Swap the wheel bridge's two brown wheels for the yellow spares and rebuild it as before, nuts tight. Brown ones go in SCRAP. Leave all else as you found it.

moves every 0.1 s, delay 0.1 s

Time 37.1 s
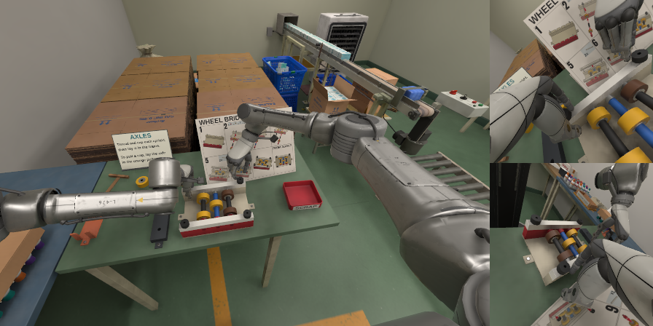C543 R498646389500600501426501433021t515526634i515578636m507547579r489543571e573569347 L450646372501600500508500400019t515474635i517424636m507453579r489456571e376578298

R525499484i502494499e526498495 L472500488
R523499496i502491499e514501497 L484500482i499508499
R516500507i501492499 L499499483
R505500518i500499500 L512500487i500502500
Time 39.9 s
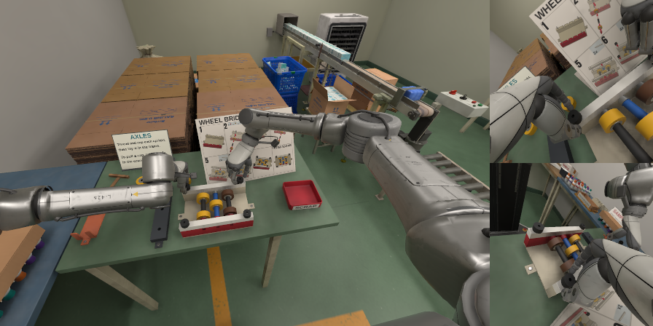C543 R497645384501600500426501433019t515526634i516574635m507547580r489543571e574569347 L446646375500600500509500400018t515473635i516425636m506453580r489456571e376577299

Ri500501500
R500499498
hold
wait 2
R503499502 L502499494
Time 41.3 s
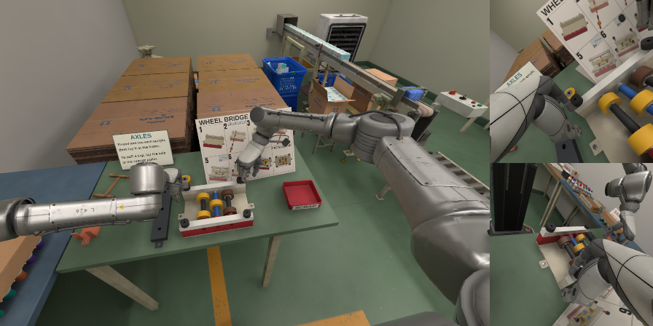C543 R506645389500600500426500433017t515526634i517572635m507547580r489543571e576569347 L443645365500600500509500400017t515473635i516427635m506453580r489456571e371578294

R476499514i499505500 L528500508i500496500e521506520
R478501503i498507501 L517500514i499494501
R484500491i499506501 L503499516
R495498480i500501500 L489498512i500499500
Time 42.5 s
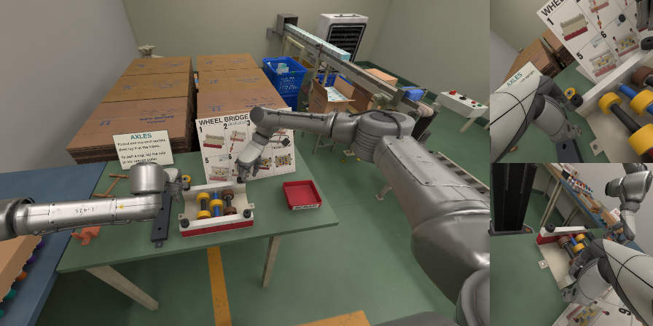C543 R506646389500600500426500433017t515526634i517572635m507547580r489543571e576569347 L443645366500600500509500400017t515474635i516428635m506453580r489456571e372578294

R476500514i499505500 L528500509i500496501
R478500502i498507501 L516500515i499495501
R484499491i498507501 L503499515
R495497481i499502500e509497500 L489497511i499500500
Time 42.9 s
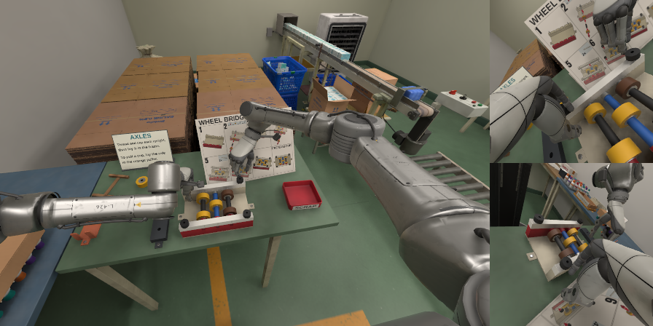C543 R498646393500600500426500433019t515526634i516575635m507547580r489543571e567570347 L452646369500600500509500400018t515473635i516425636m506453580r489456571e378579299

R503498475i500499500e518496499 L482497509i500501500
R502499478 L484498509
R498499485i501496500 L491500508i500504499
L497500505i500503499
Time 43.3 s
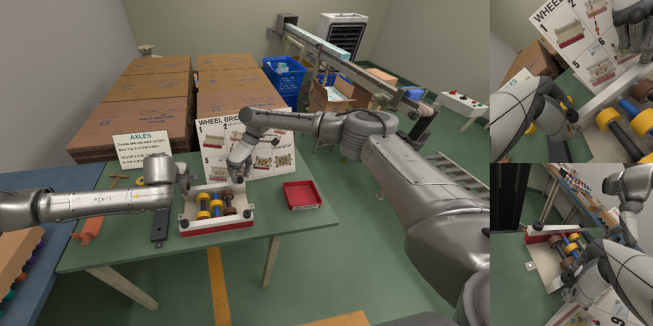C543 R497646385501600501426501433020t515526634i516576636m507547580r489543571e574568347 L446645374500600500508500400019t515473635i516424636m506453580r489456571e376578298

R499500498
hold
Li499500500
hold
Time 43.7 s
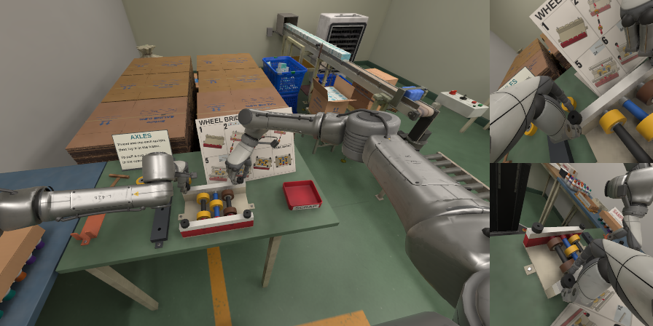C543 R497646384500600500426500433019t515526634i516575636m507547580r489543571e574568347 L446645375500600500508500400018t515473635i516425635m506453580r489456571e376578298

hold
R501499499
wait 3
Rt500503500i500496500 Lt501495500i500503500
Rt501504500i500494500 Lt501494500i500505500
Rt501504500i500494500 Lt501494500
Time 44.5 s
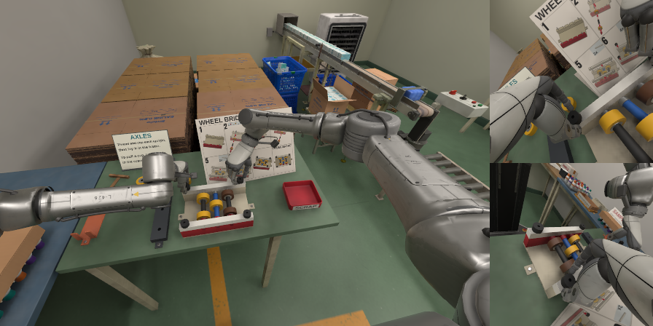C543 R497646384500600500426500433016t515527634i516573636m507547580r489543571e574568347 L446645375500600500509500400015t515471635i516426635m506453580r489456571e376578298

Rt501504500i501494500 Lt500498500i500505500
Rt500502500i501496499 Lt501495499i501505499
Rt501510497i502488496m500500498r500500498 Lt501487496i502512496m500500497r500500498
R501499499t502518494i503481493m500500496r500500497 Lt502479493i503519493r500500497
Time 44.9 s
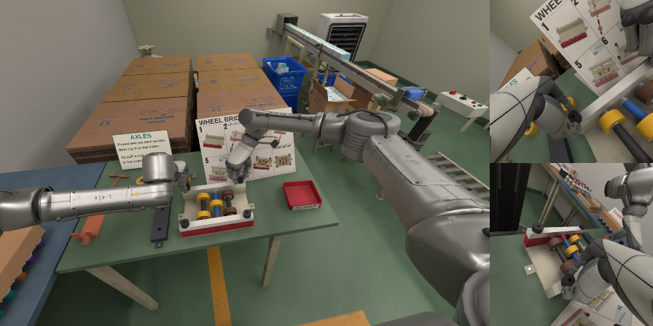C543 R497646384500600500426500433013t515529634i517569636m507547580r489543571e574568347 L446645375500600500509500400011t515469635i517429636m506453580r489456571e376578298

Rt502521493i503479492r500500497 Lt502478492i503520493m501500496r500500497
R501497499t502521494i503479493m500500497r500500497 L501498499t502478493m500500497r500500497
R501495499t502520494m500500497r500500497 L501495499t502479493m500500497r500500497
R501495499t502520494m500500497r500500497 L500495499t502479493m500500497r500500497
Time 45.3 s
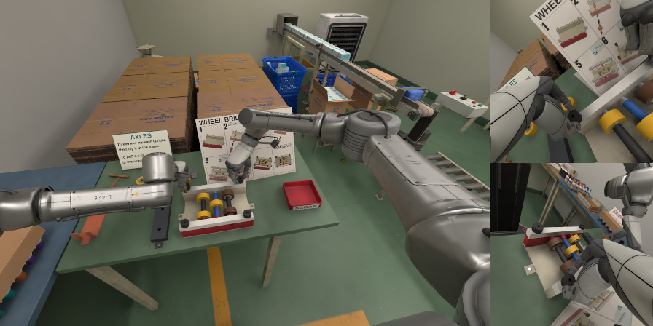C543 R497645384500600500426500433011t515531634i517568635m507547576r489543567e574568347 L446645375500600500509500400010t516467634i517430635m507453575r489456567e376577298

Rt502520494m500500497r500501497 L500497499t502479493m500500497r500500497
Rt502520494m500500497r500501497 Lt502479493m500500497r500499497
Rt502520494m500500497r500501497 Lt502479493m500500497r500499497
Rt502520494m500500497 Lt502479493m500500497
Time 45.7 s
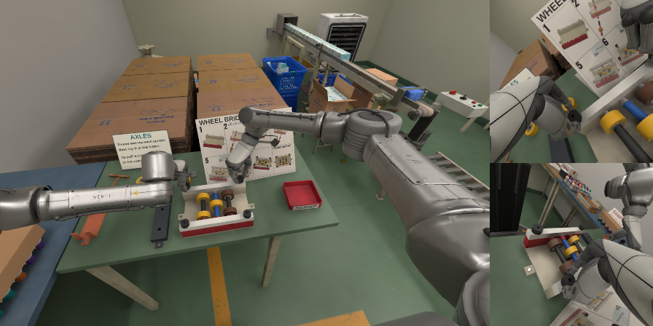C543 R497645384500600500426500433011t515531634i517568635m507547572r489544563e574568347 L446644375500600500508500400010t516467634i517430635m507453571r489456563e376577298

R501494499t502520494m500501497r500501498 L501494499t502479493m500499497r500499498
R501486499t502520494 L500485499t502479493
R510483501t502520494r500502499 L490485498500502500500t502479493m500499499r500499499e492488496
R526487506500501500500t502520494 L474496495500506500500t502479493r500499499e482487485
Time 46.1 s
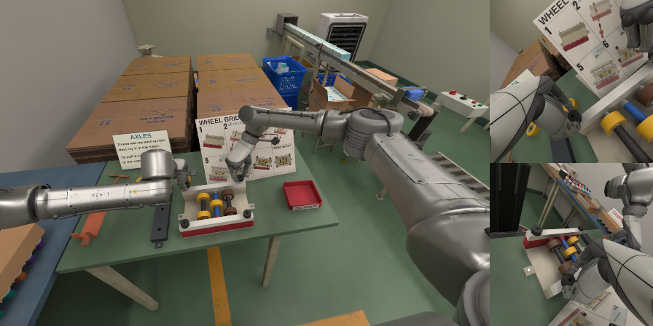C543 R497641384500600500426501433011t515531634i517568635m507548568r489546561e576565347 L445641375500600500508500400010t516467634i517430635m507452568r489454561e374574297

R537497509500502500500t502520494 L471515493500507500500t502479493
R539511511500503500500t502520494e516506495 L481535495500505500500t502479493
R532527509t502520494e506514496 L493545498t502479493
R519540505t502520494e493524498 L499543500t502479493
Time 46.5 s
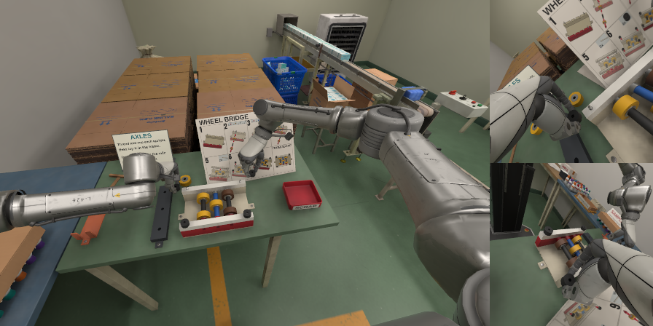C543 R513642389500600501423501436011t515531634i517568635m507548568r489547560e584567346 L436650374500600500500500400010t516467634i517430635m507452568r489454560e370578292

R507543501t502520494e486527498 L500532499t502479493
R501538499t502520494e482524499 L500519498t502479493
R500527498t502520494 L500509498t502479493
R500516498t502520494 Lt502479493
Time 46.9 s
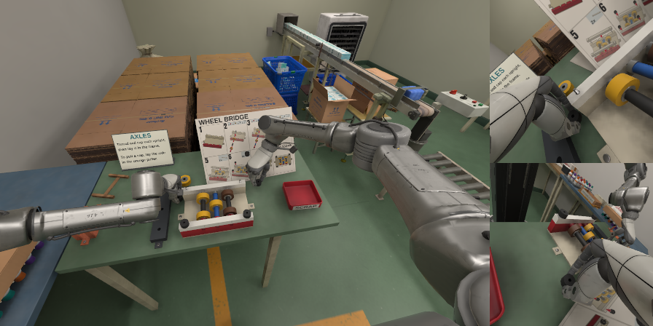C543 R516660390500600500424500436011t515531634i517568635m507548568r489547560e579577344 L435663373500600499500499400010t516467634i517430635m507452568r489454560e372585290

R501508498t502520494 Lt502479493
Rt502520494 Lt502479493
Rt502520494 Lt502479493
R500501499t502520494 Lt503479493
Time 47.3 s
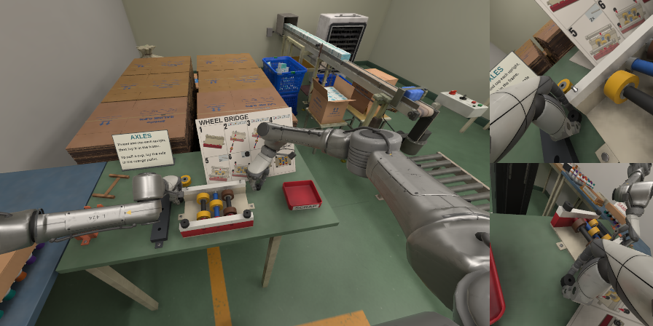C543 R516663390500600500424500436011t515531634i517568635m507548568r489547560e579578344 L435663374500600500500500400010t516467634i517430635m507452568r489454560e372585291

Rt502520494 Lt503479493
Rt502520494 Lt503479493
Rt501510498i501489497 L500500499t501489497i501510497
Rt500499500i500499500 Lt500501500i500501500
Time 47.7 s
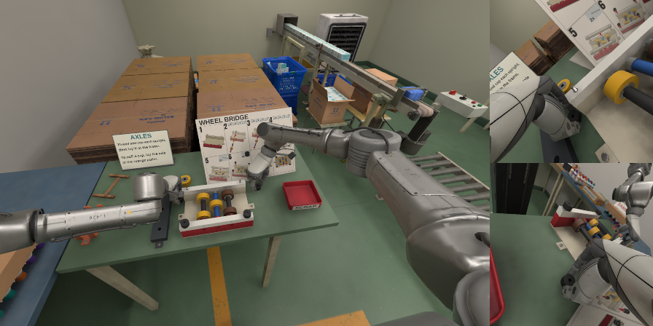C543 R515664390500600500424501436012t515530634i517568635m507548568r489547560e578578344 L435663374500600500500500400010t516467634i517430635m507452568r489454560e372585291

R501501498i500501500 L500500500i500499500
L501500500
R501501499t500500499i500501500 Lt500500499i500499500
Rt500499500i500501500 Lt500501500
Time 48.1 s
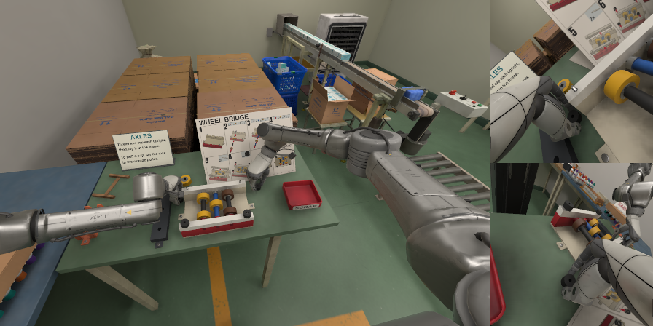C543 R516664390500600501424501436014t515529634i517570636m507548568r489547560e578578344 L436664374500600500500500400013t515469634i517428635m507452568r489454560e373586291

R500491498t499496500i500504500 L500490499t499502500i500498500
R500474498 L500473499i501497500
R499458496500503500500t500498500i500504500m500499502r500499502e513476503 L501458496500505500500t499502500i500498500m500500502r500501502
R499450491500507500500t500501500m500499506r500498505e520470502 L503452492500513500500t500502500m500501506r500502505
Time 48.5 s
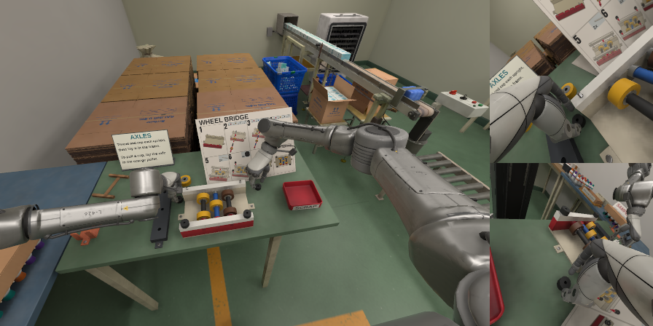C543 R515655389501600500422501437020t514525634i517574636m507548569r489547561e583572344 L436654373500600500497500400017t515471634i517425635m507452568r489454560e370579290

R496453483500515500500i500501500m500500506r500499506e530470496 L506456488500523500500i499501500m500502508r500501506
R493463470500526500500m499500507r500499506e541470489 L507469483500532500500t500501500m500501508r500501506
R491478462500533501500m499500506r500499505e542472485 L508481482500536499500t500501500r500501506
R491490461500535501500m500499504r500498504 L508489482499536499500i499500500
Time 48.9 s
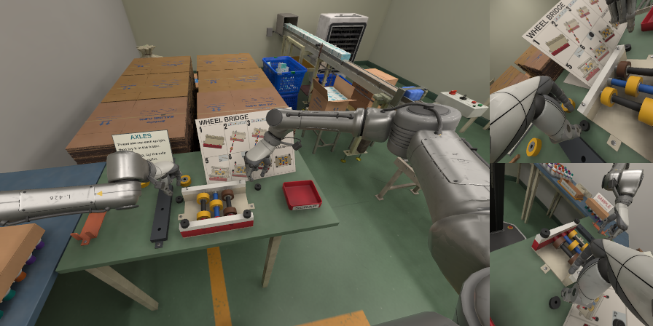C543 R512639379502600501406502467019t515527634i517575636m507547577r489544569e600558340 L439640367500600501455501410017t515473634i516425635m507454578r489456568e364562288

R491497463500534501500m500500502 L507493484499534500500i500499500m500500502
R491499465500530502500m500500502e521497488 L507497486499531500500r500500501
R490500465499528502500r500500501e523530484 L507498487499529499500e517453520
R491501467500527502500e521551482 L506498487500528500500i500501500m500499501e519458520
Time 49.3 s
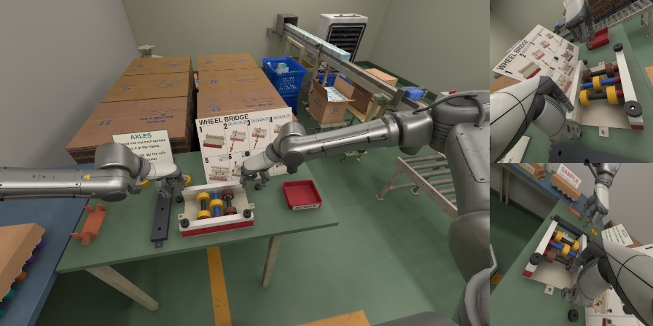C543 R509638364502600500401502513018t515527634i517575636m507547580r489543571e611557334 L442638361501600500419500441018t515473634i516424635m507454579r489456571e367544292

R493500470501527501500e513550483 L505498488500527501500e512486511
R493501470501527501500 L507499486500527500500e501515503
R491504472501525501500 L508499484499530499500e499527502
R491510475500523500500 L507500482499535500500e505527509
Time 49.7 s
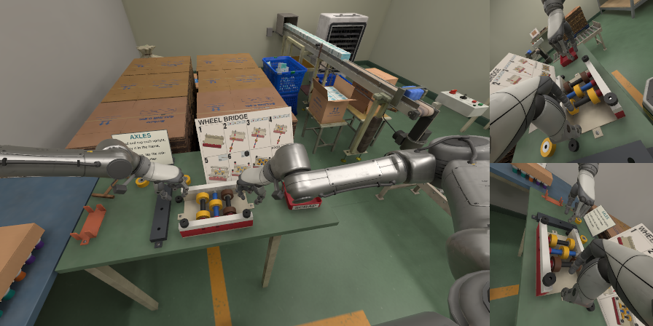C543 R505638351500600500414500551018t515527634i517575636m507547580r489543571e614577328 L444637356500600501402500480018t515473634i516425635m507453580r489456571e368545295

R494513483500516500500 L508500481499538500500e510521513
R499514492501507500500 L510500481499539500500
R501513497 L511499482499539500500
R501512499500500500500 L510500481499539500500e521513521
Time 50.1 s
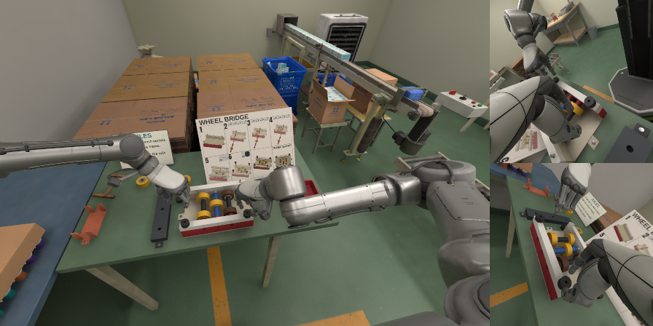C543 R504644347500600500422500563018t515527634i517575636m507547580r489543571e612588325 L448637348501600501407500536018t515473634i516425635m507453580r489456571e372553300

R500508499 L509500481499539501500e523509522
R500503499 L509500481500539501500e524505522
L509504482500536500500e523506520
L507509486499530500500
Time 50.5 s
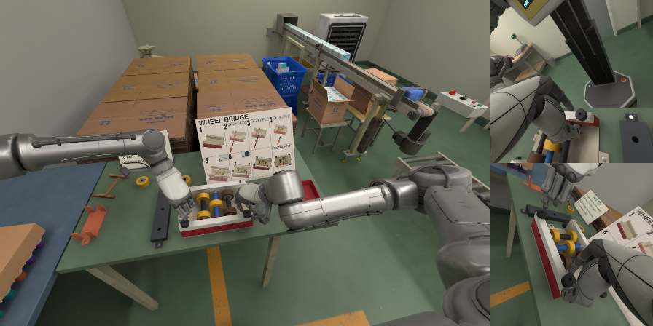C543 R504646347500600500422500563018t515527634i517575636m507547580r489543571e612589325 L451638340501600501441500581018t515473634i516425635m507453580r489456571e381555308

L504513490499519501500
L502513495500508501500
L500512498
L499511499500500500500
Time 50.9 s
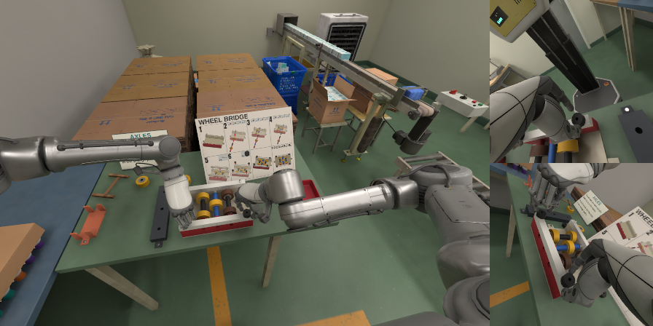C543 R504646347500600500422500563018t515527634i517575636m507547580r489543571e612589325 L452643338500600500456500590018t515473634i516425635m507453580r489456571e385559310

L500508499
hold
hold
hold
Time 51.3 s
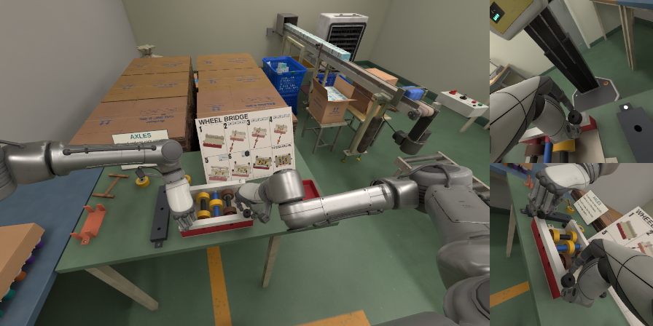C543 R504646347500600500422500563018t515527634i517575636m507547580r489543571e612589325 L452646338501600500456500590018t515473634i516425635m507453580r489456571e385560311

hold
hold
R499499499 L499500498
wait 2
L500499499
hold
Ri499498500 Lt500499500i500501500
Rt500503501i499495500 Lt501496500i500504500
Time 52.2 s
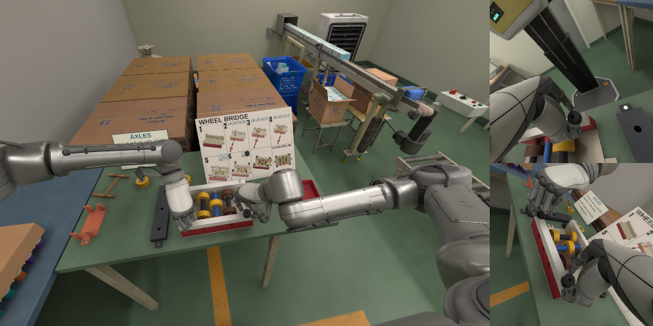C543 R503646347500600500422500563018t515527634i517575636m507547580r489543571e612589325 L452646338501600500456500590018t515473634i516425635m507453580r489456571e385560310

Ri500494500 Li500505500
Rt501504501i501494500 Lt501496500i500505500
Rt501505500i501494500 Lt500499500i500505500
Rt500502499i500498499 Lt501493498i501508498
Rt501517495i502482494m500500498r500500498 Lt502476492i504523491m500500497r500500498
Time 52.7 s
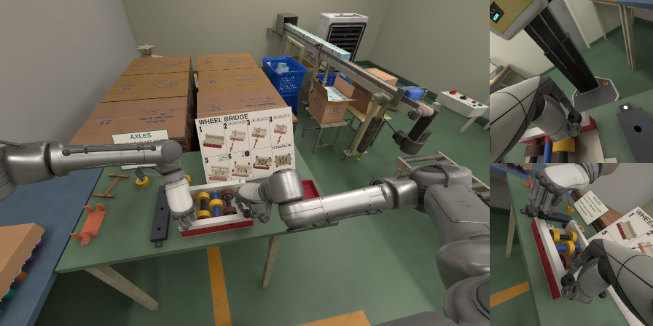C543 R503646347500600500422500563012t515530635i517570636m507547580r489543571e612589325 L452646338501600500456500590011t515469634i517430635m507453580r489456571e385560310

Rt504533487i506467486m500500496r500500497 Lt505462483i507537482r500500497
R500499499500499500500t506543479i509458477r500500497 L500499499500499500500t505459480i507539479m500500496r500500497
R500499499500491500500t506543479m500500497r500500497 L500499499500491500500t505459481i507540479m500500497r500500497
R500499498500481500500t506543479i509459477m500500497r500500497 L500499499500481500500t505459481m500500497r500500497
R499500498500467500500t505542479m500500497r500500497 L499499499500466500500t505459481m500500497r500500497e479496483
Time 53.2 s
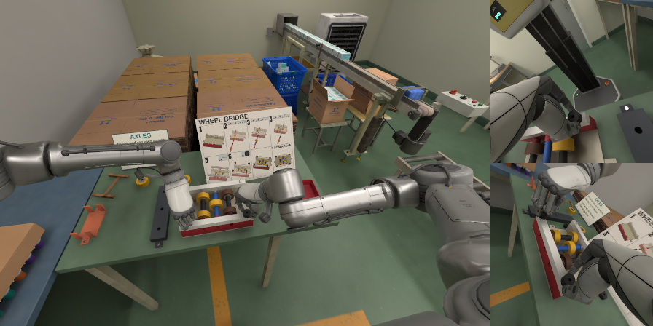C543 R503646347500600500417500555009t516532634i516568635m507547576r489543567e613585326 L452646338500600500448500585009t516468634i517431635m507453575r489456567e382561308

R499500498499455499500t505542479i509458477m500500497r500500497 L499499499500454500500t505459480m500500497r500499497
R499499498499455500500t505542480m500500497r500501497 L499499499500453500500t505459480m500500497r500499497e473491475
R499499499499461500500t505541480m500500497r500501497 L499499499501458499500t505459480m500500497r500499497
R500499499500465500500t505542479m500500497 L499499499501462499500t505460481m500500497
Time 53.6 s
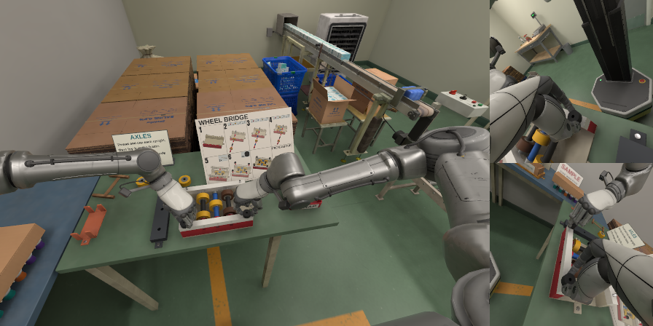C543 R503647347500600500400500497009t516533634i516569635m507547572r489544563e607560336 L452646338499600499407500538009t516467634i517431635m507452572r489455563e371557298

R500499500500467500500t505542479m500500497r500501498e472478517 L499500499501464500500t505460481m500500497r500499498e489481486
R500499499500468499500t505541480m500501497e479506510 L499500499501466500500t505460481m500499498
R500499499499468499500t505541480r500501499 L501500499500468500500t505460481r500499499
R499499499499465499500t504540480m500501499r500502499e488510506 L501500498500466499500t505460481e478543467
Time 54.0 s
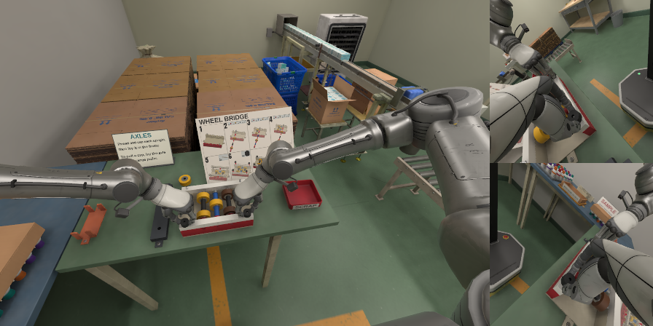C543 R503646347500600501413500450009t516533634i516570635m507548568r489545561e597555342 L452645338499600499401499485009t516467633i517431635m507452568r489454560e366550292

R499499498499462499500t504540481 L501500498501462499500t505460481
R499499498500460498500t504540481i509456477 L500500498501463500500t505459480
R500499498500455499500t504541480i509457477 L500499498502477500500t505459480
R500499498500454499500t504541480e456506512 Lt505459480
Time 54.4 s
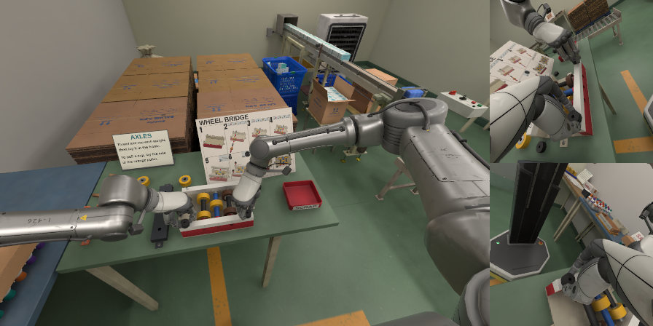C543 R504647347499600501455500411010t516533634i516569635m507548568r489547560e585561346 L453646338500600499421500438010t516467634i517431635m507452568r489454560e360573278

R500499498500471498500t504541481 Lt505459480
R500499498t504540481 L500499499500500500500t505459480
R500499498500498499500t504540481 L501499499t505459480
Rt504541480 Lt505460480
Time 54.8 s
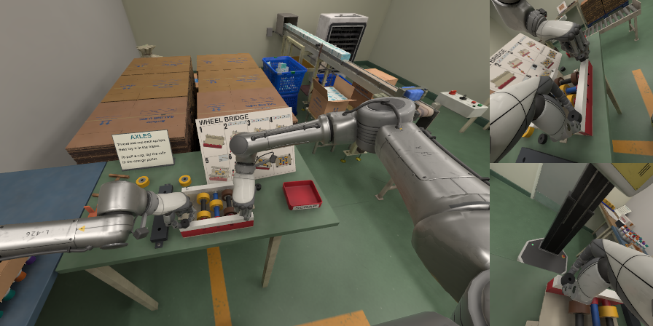C543 R504646347500600500488500401010t516533634i516569635m507548568r489547560e578561348 L453646338501600500423500436010t516467634i517431635m507452568r489454560e360573278

Rt504541480 Lt505459480
Rt502530488i506468486 Lt503470488i504530487
R500500498t500509498i501490498 L501500499t501491498i501509498
Rt500499500i500501500 Lt500501500i499500500
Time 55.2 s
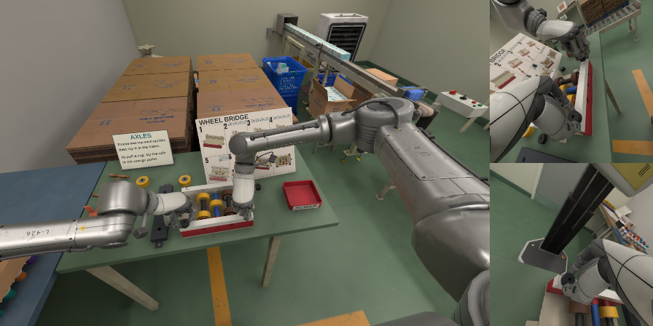C543 R504646347500600500488500401010t516533634i516569635m507548568r489547560e578561348 L452646338501600500423500436010t516468634i521431635m507452568r489454560e360573278

Li498499500
Ri500501500 Li499499500
Rt500500499i500501500 L500501499t500500499
Rt500498500i500503500 Lt500502499i499497499
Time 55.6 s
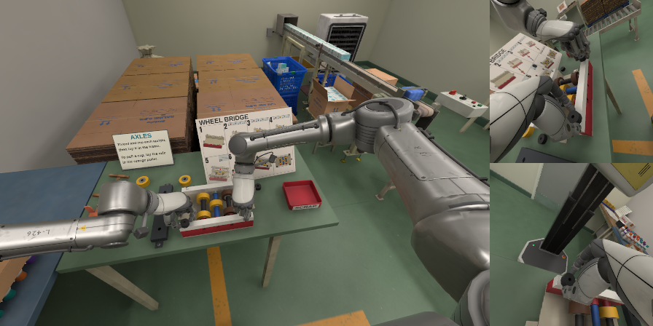C543 R503647347500600500488500401014t515530634i516571636m507548568r489547560e578561348 L453646338501600500423500436014t515470634i518429636m507452568r489454560e360574278

Rt499494500i500506500m500499504r500498504 Lt499505500i499495499m500501504r500501504
R501499500i500504500m500498507r500499505 L500499498i499494500m500501506r500501506
R501499504t500497500i500501500m500498508r500499506 L497498495t499502501i499497501m500500506r500501506
R503498508t500501500i500498500m500500507r500499506 L493497494i500501501m499500507r500501506
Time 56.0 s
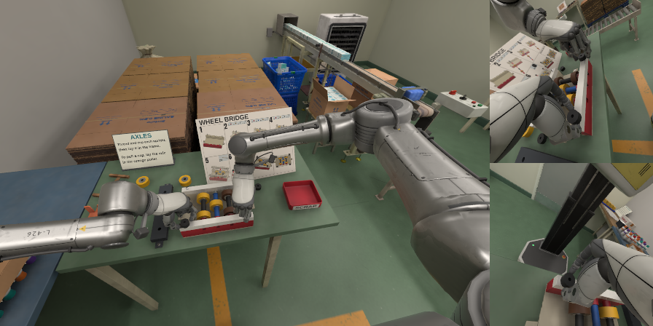C543 R504647347500600500488500401020t514525634i516577636m507547573r489546564e577562348 L452647338501600500423500436020t515474634i517423635m507453573r489455565e359573277

R514498509m500501505r500499505 L484498501m499500506r500501505
R523498509m500500502r500498504 L478499507t500499500i500505499m500501504
R519499512i501492499m500500502r500499502 L480500502i500508499m500500502r500501502
R507500515i501492498 L487499492i500508499
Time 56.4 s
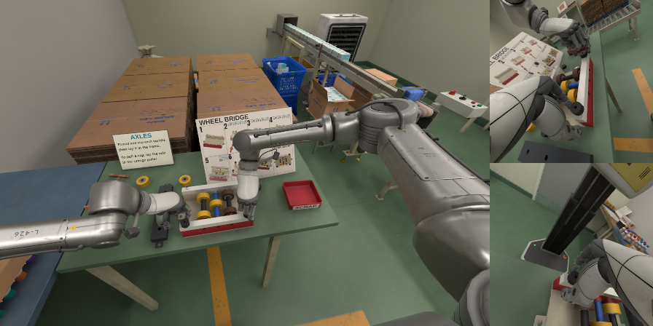C543 R509646352500600500488500401020t515526634i516578636m507547579r489544571e582561347 L445646339501600500423500436020t515474634i516423636m507453579r489456571e356569273

R492500514i500497499 L496499482i500501500
R481499511i500501500e475504505 L505499476
R473499504e472502505 L516500476i500498500
R473500494i499506501e475502504 L525500483i500496500
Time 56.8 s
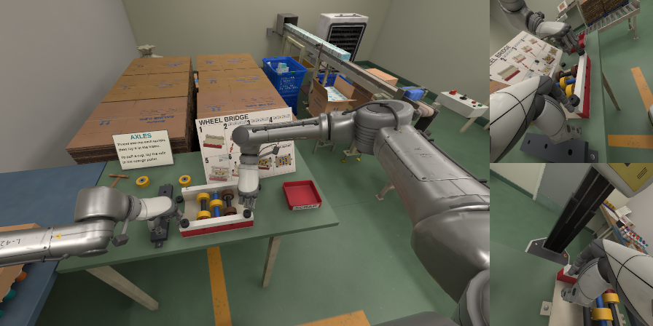C543 R505646358500600500488500401016t515527634i517570634m507547580r489543571e574562348 L444646331501600500424500436016t515474634i516429635m507453580r489457571e355571268

R483500487 L524500496i500494501
R497499484i499503501 L516499508i500498500
R512499483i499500500 L506498517
R522499485i500499500 L497499522
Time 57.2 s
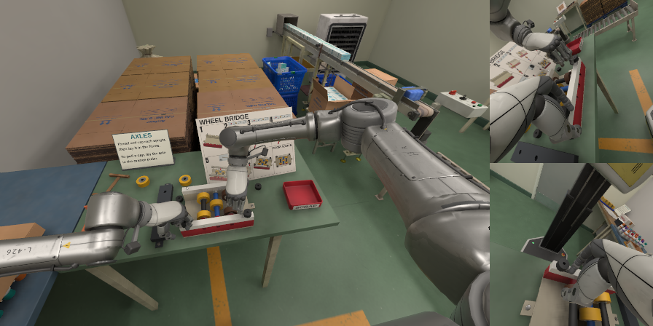C543 R499646353501600500488500401019t515527634i516576636m507547580r489543571e574562349 L452646331501600500423500436018t515473634i517425635m507453580r489457571e358574274

R527499494 L484499522
R528500505i502494499 L475499516i498504500
R518500512i501492499 L477500504i499508499
R505499515e496498501 L485500492i500508499
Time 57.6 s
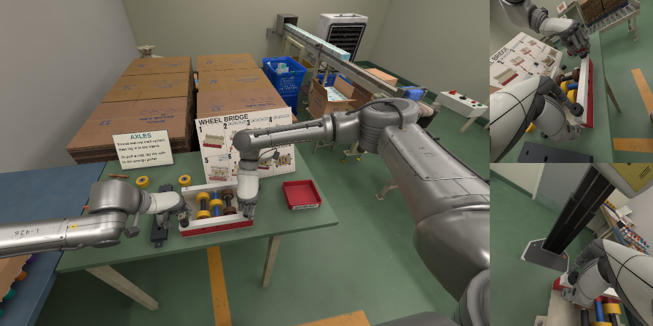C543 R509646352500600500488500401019t515527634i517576635m507547580r489543571e582561347 L445646339501600500423500436020t515473634i516422636m507453580r489457571e356569273

R491499514i500499500 L496499480i500502500
R481499512i500501500 L505499475
R474499504 L517499477e501510498
R473499494i498506501 L525500483i500496501e506513508
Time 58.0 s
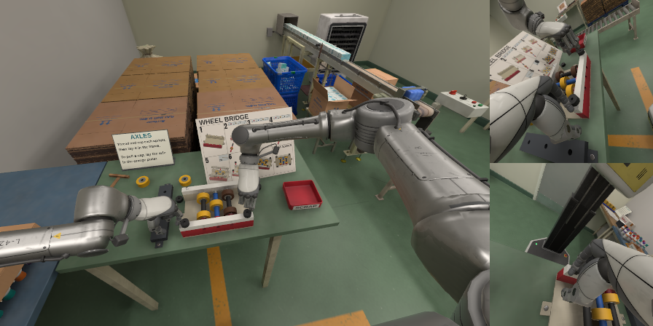C543 R505646358500600500488500401016t515527634i518570634m507547580r489543571e574562349 L444646331501600500424500436016t515474634i516429635m507453580r489457571e355570268

R483500487i498508501 L523500495i500494501
R497500484i499504501 L516500507
R511499483i500500501 L506499518i500499500
R521499485i500498500 L497498522
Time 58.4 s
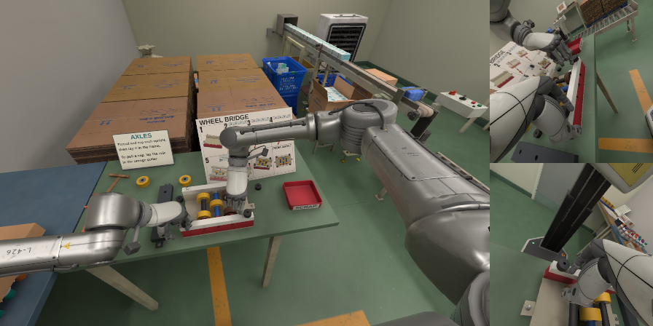C543 R499646353501600500488500401019t515527634i516577636m507547580r489543571e574562349 L452646331501600500423500436018t515473634i517425636m507453580r489457571e358574274

R527499494 L484498522i499499500
R528500505e519497496 L476499516i498505499
R518500512i502492499e509497498 L477500504i499509498
R505499515i502493499e496500501 L485500491i500508499
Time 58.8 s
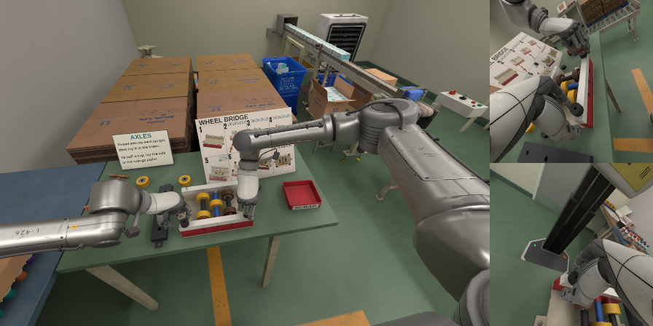C543 R509646352500600500488500401019t515527634i516577636m507547580r489543571e581561347 L445646339501600500423500436019t515473634i516423636m507453580r489457571e356568274

R491498515i500499500e485503503 L495499480i500502500
R481498512e475504505 L505498475i500499500
R474499504 L517499477
R473500494i498505500 L525500483i500496501
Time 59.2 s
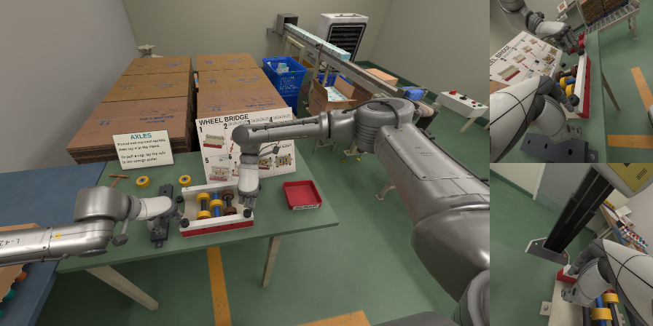C543 R505646358500600500488500401016t515526634i517570635m507547580r489543571e574562349 L444645331501600500423500436016t515474634i516429634m507453580r489457571e354570268

R483501487i498507501 L523500496
R497500484i500503500 L516500507
R511499483 L506499517
R518499483i500499500 L500499522
